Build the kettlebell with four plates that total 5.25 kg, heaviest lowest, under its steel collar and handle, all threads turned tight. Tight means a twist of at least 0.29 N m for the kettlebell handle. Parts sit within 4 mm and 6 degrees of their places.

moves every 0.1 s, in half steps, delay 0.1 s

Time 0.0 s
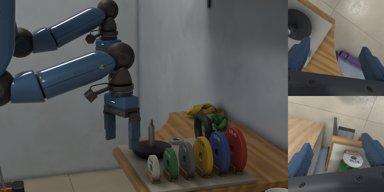C512 R486600558500600500435500576094e411556534 L469575671500600500436500576094e399541640

hold
B503497502
B509491509
B518482517
B525475522
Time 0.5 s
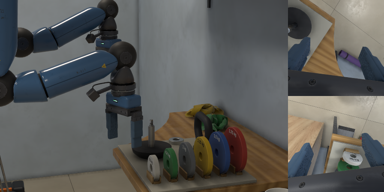C512 R490600561501600500433500575094e417556535 L470575673501600500433500575094e402541640

B528472524
B527473524
B523478521
B515485515
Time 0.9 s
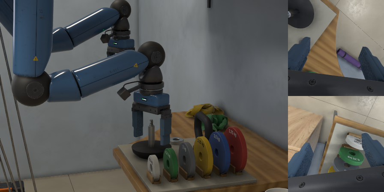C512 R508601567499600500429500570094e432556536 L481576678500600500429500570094e411541641

B506494507
hold
hold
hold
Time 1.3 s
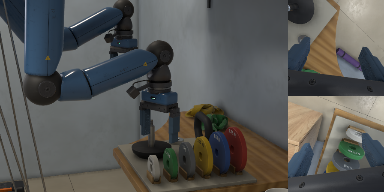C512 R511600570500600500427500569094e439556538 L481576680500600500427500569094e415541642

hold
hold
hold
hold
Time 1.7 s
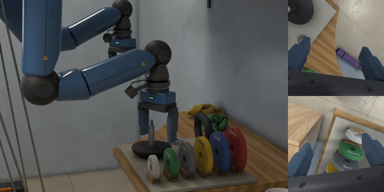C512 R511601570500600500427500569094e439556538 L481576680500600500427500569094e414541642

hold
hold
R506496506500496500460 L494498496502504498500
R521494513500490500460 L492498495504510496500
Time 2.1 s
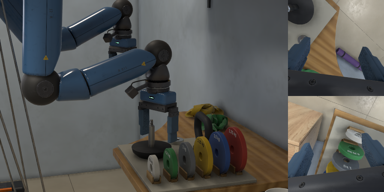C512 R510600570500600500427500568094e439556538 L480575680501600500428500569094e415541642

R538490523500482500460 L487498491506520494500
R551486532500476500500 L481496485505528492500
R557482538500472500460 L477494482505530490500
R559482540500468500460 L473494482507532489500
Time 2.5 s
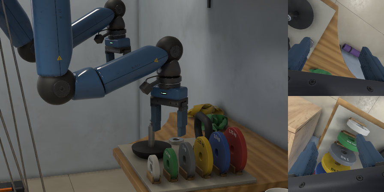C512 R520598576500600500418500557067e447557541 L477575677507600504441501580094e409545638

R561480540500468500500 L473494482507534487500
R563480540500468500500 L474494480505534488500
R565480541500468500500 L474496480503532488500
R565480543502468498500 L474496480503532488500
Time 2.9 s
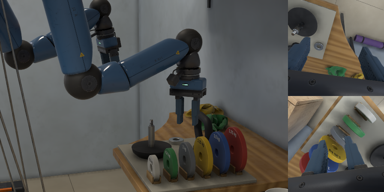C512 R535593586499600500405499531034e467554551 L470573672519598505466502594094e398551632

R563480543502468498500 L474494480503534486500
R563482541500468500500 L474494478501534486500
R563480540500466500500 L472494478499532486500
R563480540500468498500 L472494478499532486500
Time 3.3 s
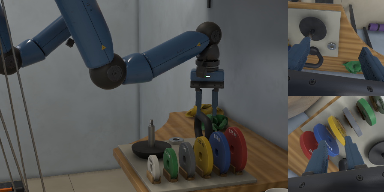C512 R550589596499600500400499506034e481549559 L464572667530595500492503600094e388554628

R563480541500468498500 L472494478499534486500
R563480541500468500500 L474494476499534488500
R557482538502472500500 L474494476497530488500
R551484534502474498500 L476494478497528488500
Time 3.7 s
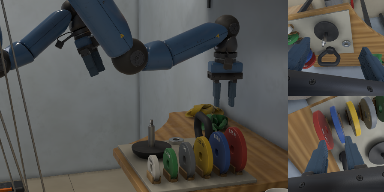C512 R562585604499600500401499485034e492542565 L459571663538592492515503599094e382555625

R538488525500480498500 L483494485497522492500
R525492514500488500500 L487496491498514494500
R513496507500494500500 L494498494
hold
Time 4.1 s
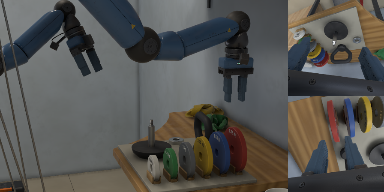C512 R570583609499600500404499471034e501535570 L456570659542589484529503596094e378556623

hold
hold
R498504500 L500504500
R498516500e498520498 L500518500e502518502
R500532500e500538498 L498534500e502536502
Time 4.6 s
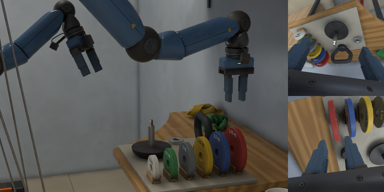C512 R570584609500600500404500471034e500535571 L456570659542590484529503596094e378556623

R500546498e500546498 L500544500e500544500
R502550500e498542498 L500548502e498542498
R500550500e498542498 L500550500e498540498
R500538500e500540500 L500540500e500540500
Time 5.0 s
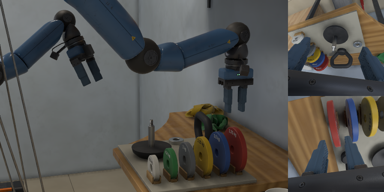C512 R570593609500600500404500471034e500544570 L456580660542590484529503596094e378565623

R498524500e500538500 L498526498e506538506
hold
L500500500
hold
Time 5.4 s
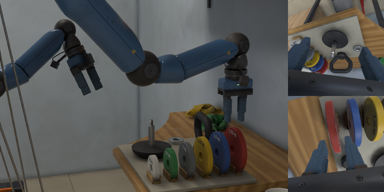C512 R570599609500600500404500471034e500551571 L456586659542590485529503596094e378572623

hold
hold
R502510498
R504520498
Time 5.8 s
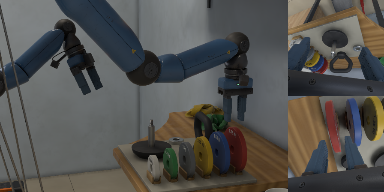C512 R570599609500600500404500471034e500551570 L456586659542590485529503596094e378572623

R504538500
R504554500
R502558500
R500552500
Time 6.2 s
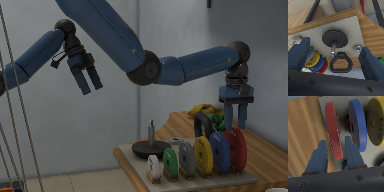C512 R571609608499600500404499471034e501551570 L456586659542590485529503596094e378572623

R500538500
R500522500
R500508500
hold
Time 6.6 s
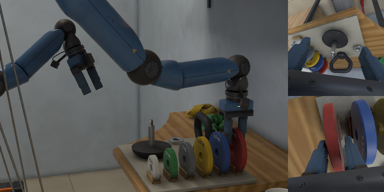C512 R571617608500600500404500471034e501550570 L456586659542590485529503596094e378572623

hold
R500498500500500500466
hold
hold
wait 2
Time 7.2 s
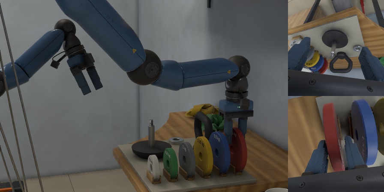C512 R571617609500600500404500471033e501550570 L456586659542590485529503596094e378572623

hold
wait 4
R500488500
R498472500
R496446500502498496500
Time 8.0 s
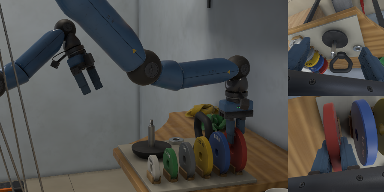C512 R571617608500600500404500471020e501551570 L456586660542590484529503596094e378572623

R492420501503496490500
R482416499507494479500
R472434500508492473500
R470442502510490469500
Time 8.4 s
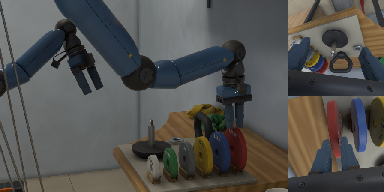C512 R568601609511599504406512468021e492558567 L455586659542590484529503596094e378572623

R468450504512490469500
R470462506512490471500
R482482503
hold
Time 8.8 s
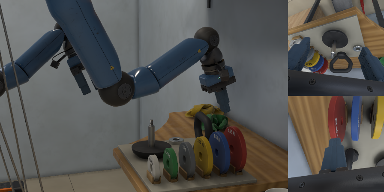C512 R562591610532594514414535464000e480565562 L456586660542590484529503596094e378572623

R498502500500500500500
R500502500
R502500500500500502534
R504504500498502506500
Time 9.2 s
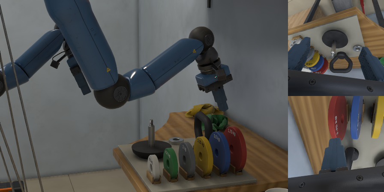C512 R562591610532594514414535464000e480565562 L456586659542590485529503596094e378572623

R508510499495504510500
R516520497491506519500
R522528496490508527500
R524530498488510531500
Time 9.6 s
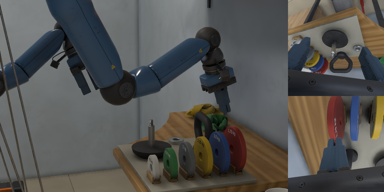C512 R564593610524597510410526465009e485562565 L456586659542590485529503596094e378572623

R524526498488510531500
R518518499492506525500
R510510497497504514500
R502504498498502506500
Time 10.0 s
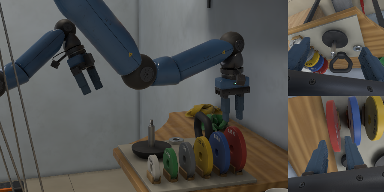C512 R569599610503600501405503470034e498552570 L456586660542590485529503596094e378572623

hold
hold
R500500500
R502504500
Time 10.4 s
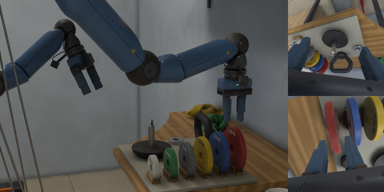C512 R569600609500600500404500471034e500551571 L456586659542590485529503596094e378572623

R504516500
R504532502
R504554502
R502568500
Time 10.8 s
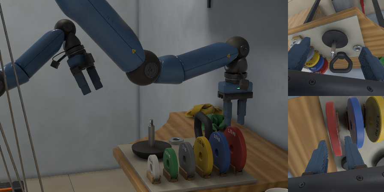C512 R570604609500600500404500471034e500551571 L456586659542590485529503596094e378572623

R502556500
R500536500
R500516500
hold
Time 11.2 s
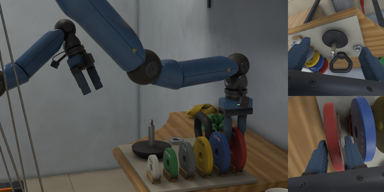C512 R570616609500600500404500471034e501550571 L456586660542590485529503596094e378572623

hold
hold
hold
R500500500500500500466
hold
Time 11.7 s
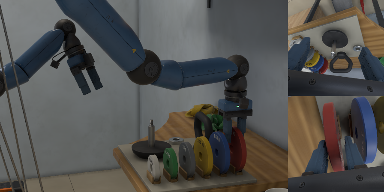C512 R570616610500600500404500471034e501550571 L456586659542590485529503596094e378572623

hold
hold
hold
hold
hold
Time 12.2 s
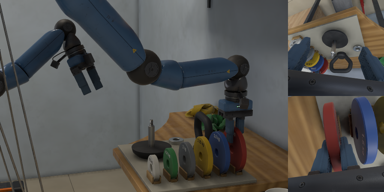C512 R570616609500600500404500471020e501550571 L456586659542590485529503596094e378572623

hold
R498486500
R498472500
R498446500502500496500
R496424500503498490500
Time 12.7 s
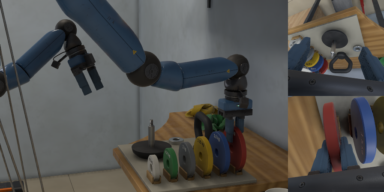C512 R570615609500600500404500471020e500551571 L456586660541590484529503596094e378572623

R488422499507494479500
R482416499510492471500
R476424500512490467500
R476436504513490465500
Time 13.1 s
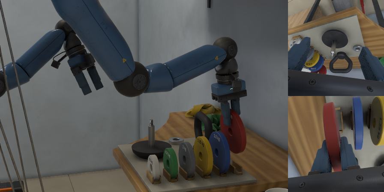C512 R567598609519598507408521466020e489560566 L456586660542590484529503596094e378572623

R472446506513490465500
R470444506515490465500
R467448508515490465500
R461452511515490465500
